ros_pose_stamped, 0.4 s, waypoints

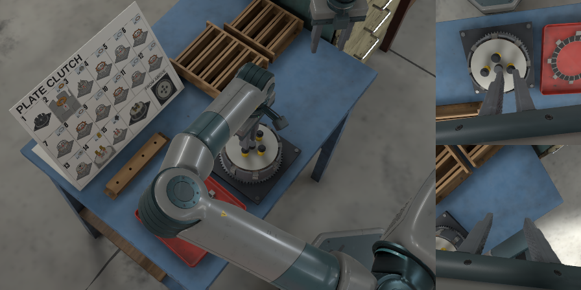R 515 -274 979, 0 0 -100, -70 -72 0, 60. L 521 49 924, 0 0 -100, -4 100 0, 18. Camera 191 574 2140, 28 -34 -90, -77 -63 0
right_pose: {position: {x: 0.5146, y: -0.2742, z: 0.9787}, orientation: {x: 0.926, y: -0.377, z: 0.000, w: 0.000}}
right_gripper: {position: 0.0600}
left_pose: {position: {x: 0.5207, y: 0.0492, z: 0.9239}, orientation: {x: 0.021, y: -1.000, z: 0.000, w: 0.000}}
left_gripper: {position: 0.0177}

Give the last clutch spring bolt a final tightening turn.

right_pose: {position: {x: 0.5145, y: -0.2743, z: 0.9785}, orientation: {x: 0.927, y: -0.376, z: -0.002, w: 0.001}}
left_pose: {position: {x: 0.5208, y: 0.0018, z: 0.9185}, orientation: {x: 0.362, y: -0.932, z: -0.002, w: 0.002}}
